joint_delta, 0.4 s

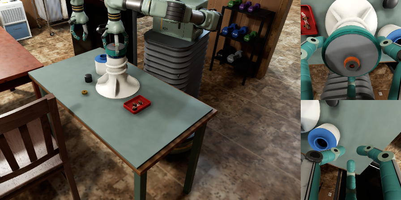R joints 124 61 -115 100 -111 114 -80, 460 -384 981, -1 0 -100, -20 -98 0, 27, tips 0 -21 147, 18 11 147, -18 11 147. L joints 110 -6 -93 70 -107 113 -35, 479 -114 999, 0 0 -100, 27 -96 0, 101, tips 0 60 147, 50 -28 147, -51 -28 147. Torso joints 270. Base. Camera 1353 663 1550, -67 -43 -61, -56 83 3

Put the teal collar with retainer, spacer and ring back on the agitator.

R500500500500500500500499t500500500i501500500m500500500 L493501499504497494506485t500483499i483512499m518513499
